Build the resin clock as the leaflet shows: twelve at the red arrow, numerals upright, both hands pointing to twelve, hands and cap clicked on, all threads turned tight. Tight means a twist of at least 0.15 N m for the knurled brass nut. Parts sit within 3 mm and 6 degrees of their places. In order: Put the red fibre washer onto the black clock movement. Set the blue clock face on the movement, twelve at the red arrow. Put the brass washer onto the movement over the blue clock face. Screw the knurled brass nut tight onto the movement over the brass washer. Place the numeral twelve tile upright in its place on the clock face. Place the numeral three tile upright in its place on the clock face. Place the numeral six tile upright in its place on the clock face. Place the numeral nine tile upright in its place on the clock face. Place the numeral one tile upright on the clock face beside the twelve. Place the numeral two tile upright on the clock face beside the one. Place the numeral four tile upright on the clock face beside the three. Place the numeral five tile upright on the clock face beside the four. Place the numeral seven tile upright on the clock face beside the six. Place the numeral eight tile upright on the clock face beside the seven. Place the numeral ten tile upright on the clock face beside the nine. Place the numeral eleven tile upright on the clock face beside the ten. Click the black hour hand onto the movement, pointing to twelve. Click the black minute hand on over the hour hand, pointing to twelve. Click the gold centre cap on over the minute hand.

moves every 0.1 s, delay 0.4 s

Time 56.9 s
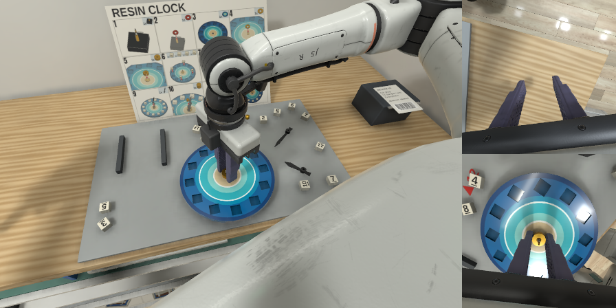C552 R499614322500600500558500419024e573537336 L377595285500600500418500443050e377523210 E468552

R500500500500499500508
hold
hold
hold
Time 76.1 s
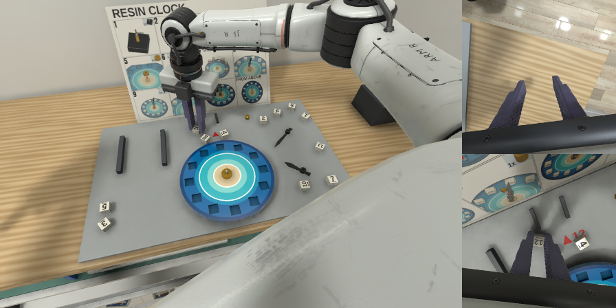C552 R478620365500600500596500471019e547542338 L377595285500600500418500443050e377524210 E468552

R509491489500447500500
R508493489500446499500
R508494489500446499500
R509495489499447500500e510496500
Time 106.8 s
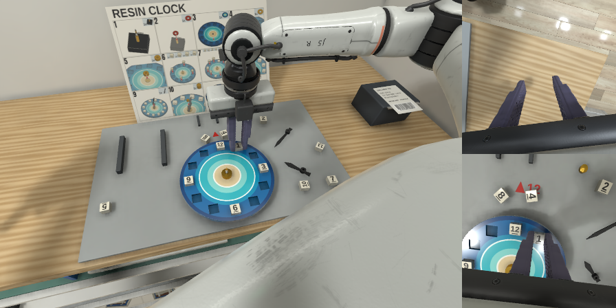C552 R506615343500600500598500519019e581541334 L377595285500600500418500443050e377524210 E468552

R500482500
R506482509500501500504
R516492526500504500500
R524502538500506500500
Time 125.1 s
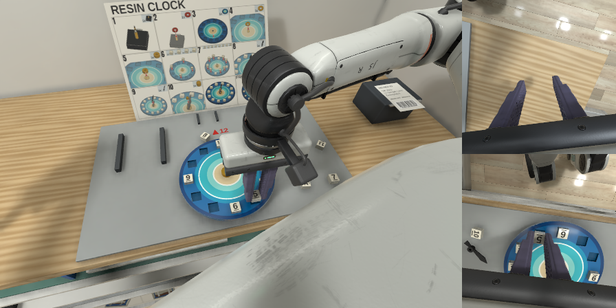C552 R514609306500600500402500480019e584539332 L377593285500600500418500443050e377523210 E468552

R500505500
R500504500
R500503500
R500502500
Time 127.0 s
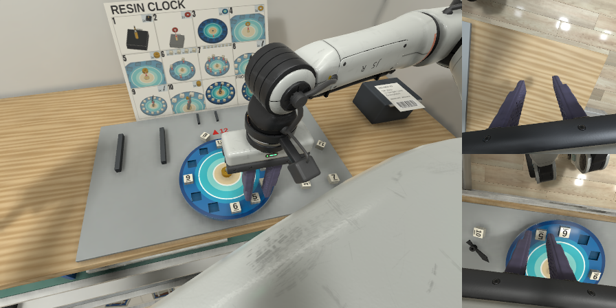C552 R515607307500600500402500480028e586539332 L377593285500600500418500443050e377523210 E468552

R530477513
R519487508
hold
R501499501
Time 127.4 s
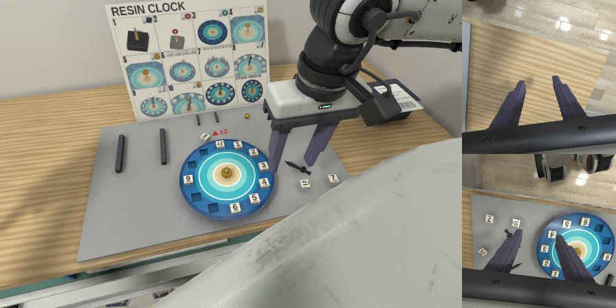C552 R532590314499600500402499480069e604535320 L377594285500600500418500443050e377523210 E468552

hold
hold
hold
hold
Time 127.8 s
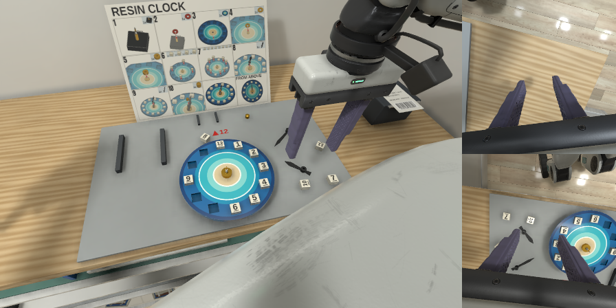C552 R539586317500600500402500480070e612535313 L377594285500600500418500443050e377523210 E468552

B500500495
B500500484
B500500474
L501500501 B500500474
B500500485
L499500499
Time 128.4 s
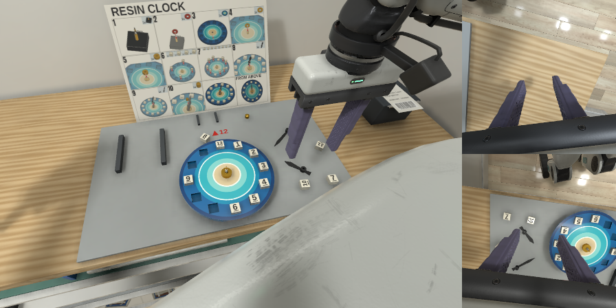C552 R539585317500600500402500480070e612535313 L377594285500600501418500443050e377523210 E468552

hold
hold
hold
R507509503500500500462
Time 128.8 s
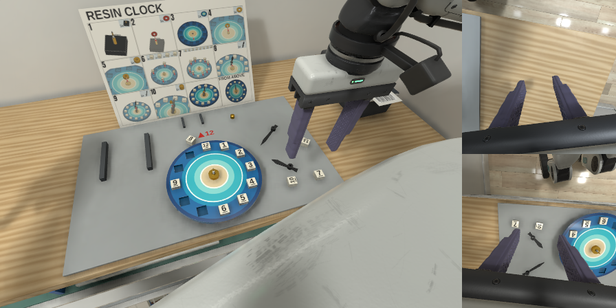C552 R539586317500600500402500480070e611535313 L377594285500600500418500443050e377523210 E468552

R513519506
R519531509
R522540511
R523543511
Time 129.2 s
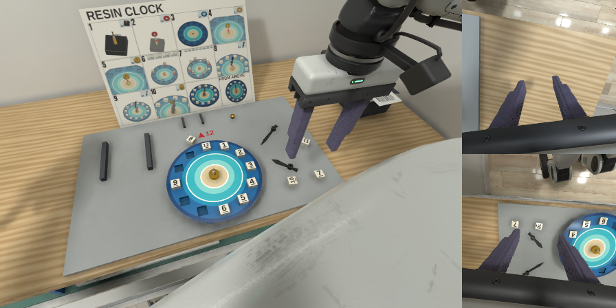C552 R539585317500600500402500480070e612535313 L377594285500600500418500443050e377523210 E468552

R522541511501501500500
R518533509
R512522506
R506511503
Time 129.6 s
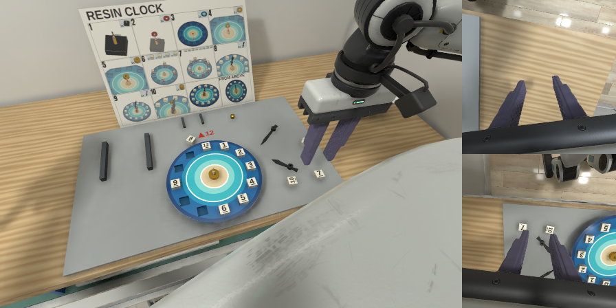C552 R546599320500600500402500480032e619539304 L377594285500600501418500443050e377523210 E468552

R502503500500500500500
hold
hold
hold
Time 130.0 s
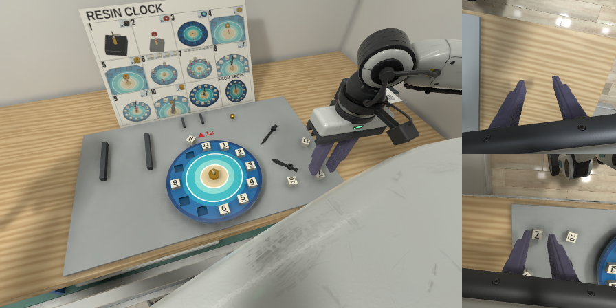C552 R554613324500600500402500481032e624540296 L377594285500600501418500443050e377523210 E468552

hold
R500508501
R499515501500500500481
R500513500
R500506500
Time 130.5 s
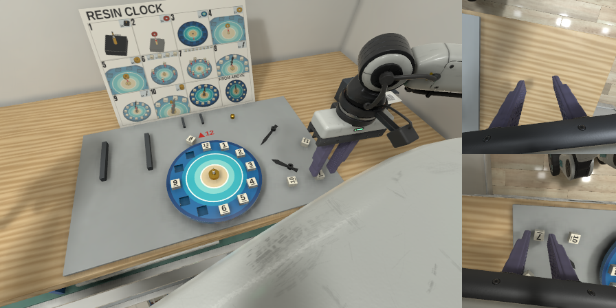C552 R555614324500600500402500481032e624540296 L377594285500600500418500443050e377523210 E468552

hold
hold
hold
R490492496
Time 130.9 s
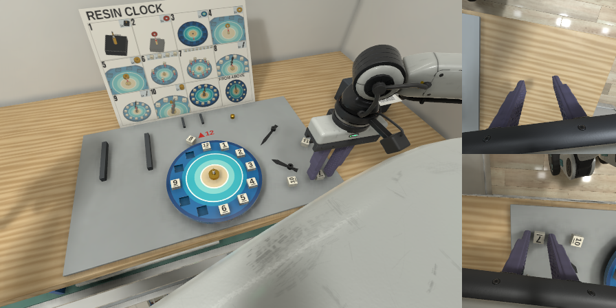C552 R555619324500600500402500481026e624540296 L377594285500600500418500443050e377523209 E468552

R478484492500499500490
R464481487
R453482483500498500500
R449484481e456496549 Le500500500
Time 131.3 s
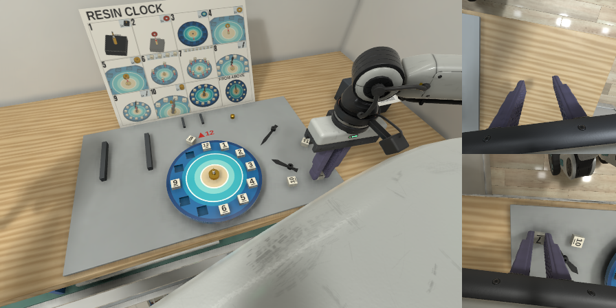C552 R553618324500600500402500481019e623540298 L377594285500600500418500443050e377523210 E468552

R447486480499498501500e449492547
R447489481e442491542
R446491480500498501500
R446493480
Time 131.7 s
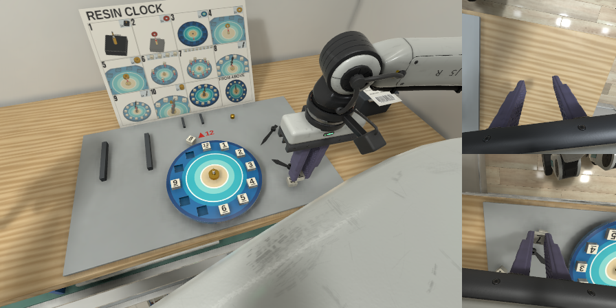C552 R537610318500600501402501478019e614540311 L377594285500600500418500443050e377523210 E468552

R445495480499498501500
R445501479499498501500
R449506480500498501500
R463512486
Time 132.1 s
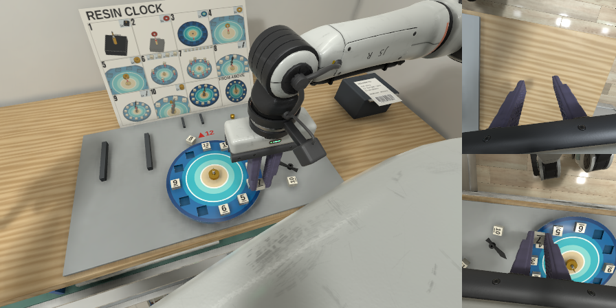C552 R510605309501600501403501476019e580536334 L377594285500600500418500443050e377523210 E468552

R478515493e476506500
R491511498e490503499
R498504499
hold
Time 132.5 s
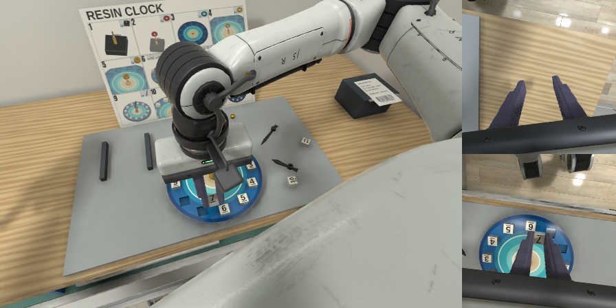C552 R490607301501600500404501473019e558536338 L377594285500600500418500443050e377523210 E468552

hold
R500503501
R500506501
R500507500
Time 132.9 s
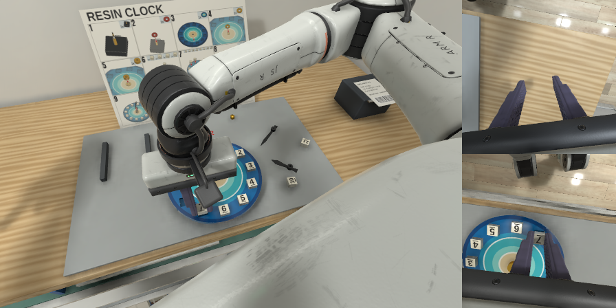C552 R486611300500600500404500473019e551539338 L377595285500600500418500443050e377523210 E468552

R500506500
R500504500
R500503500
hold
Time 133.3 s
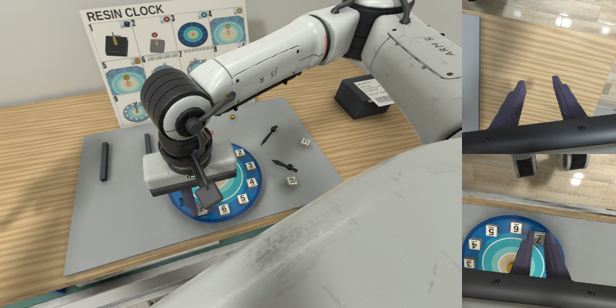C552 R486612300500600500404500473019e551539338 L377595285500600500418500443050e377523210 E468552

hold
R500501500500499500510
R500501500500499500509
hold
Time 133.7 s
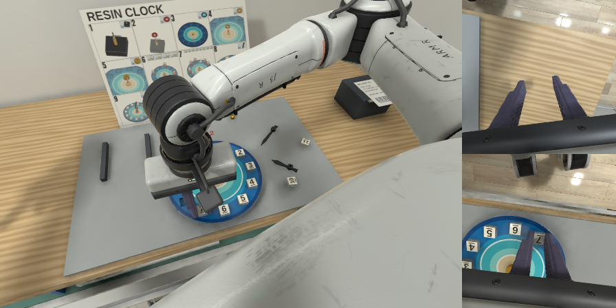C552 R486614300500600500404500473019e551541338 L377595285500600501418500443050e377523210 E468552

hold
R500497500
R500486500
R500473503500501500500
R497463514500506500500
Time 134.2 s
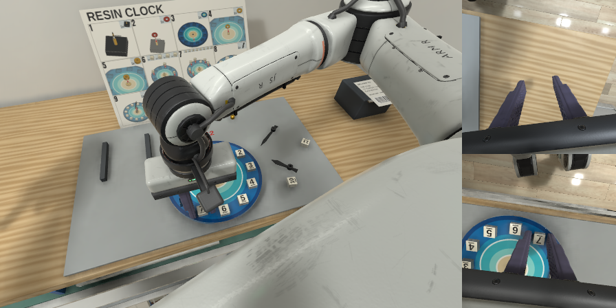C552 R486614300500600500404500473029e551541338 L377595285500600500418500443050e377523210 E468552

R493460527500512500504
R490469540500517500500
R488483550500521500500
R488495555500522499500
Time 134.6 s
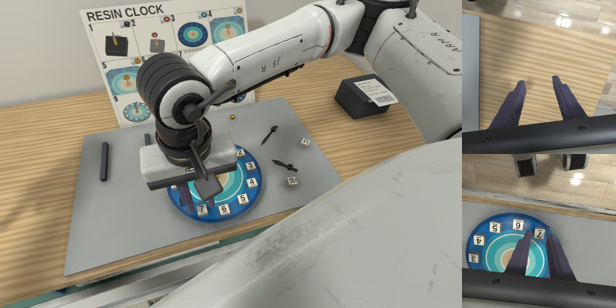C552 R486606301500600500403500474028e552537338 L377595285500600500418500443050e377523210 E468552

R487503555500523500500e499500500
R487512554501523500500e494503500
R488520553501521500500e490507500
R489531547501519500500
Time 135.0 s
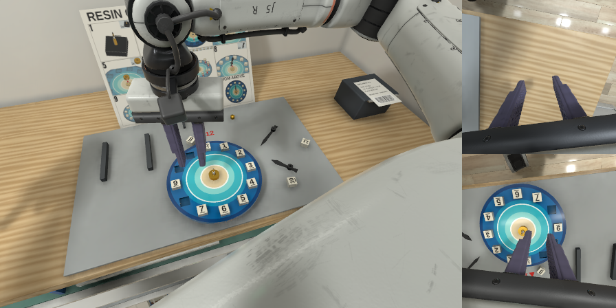C552 R482595320500600500400500502030e555532338 L377595285500600500418500443050e377523210 E468552

R491537539501516500500
R494535524501510501500
R497528511502505501500
R499516503
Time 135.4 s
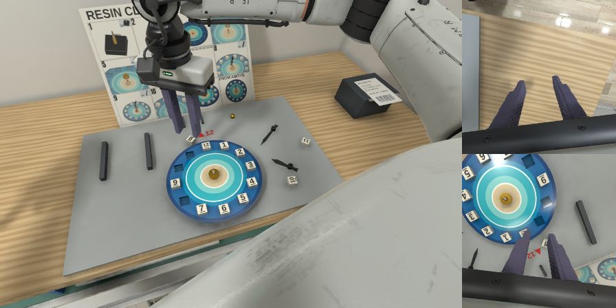C552 R477600344500600499406501535032e552533338 L377594285500600501418500443050e377523210 E468552

R499505500
hold
hold
R500509500
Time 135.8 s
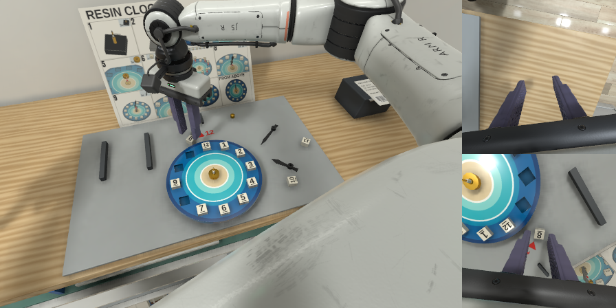C552 R475613353500600500412500547032e548539338 L377594285500600501418500443050e377523209 E468552

R500516500500500500481
R500513500
R500505500
hold
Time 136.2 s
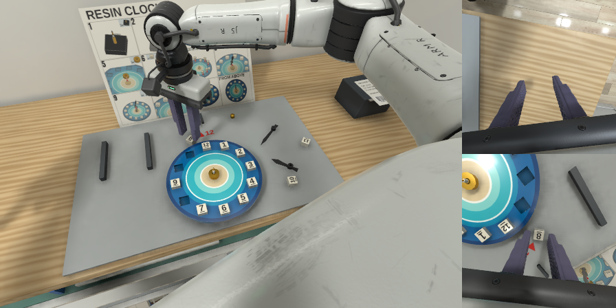C552 R474614353500600500412499547032e548540338 L377594285500600500418500443050e377523210 E468552

hold
hold
hold
hold
